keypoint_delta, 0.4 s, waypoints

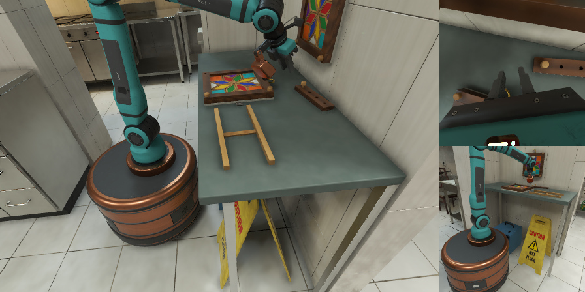R 241 300 827, 44 86 27, 51 0 -86, 28. Camera 1232, -4 63 78, 100 6 0

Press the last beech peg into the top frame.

R548508434497496510503496514
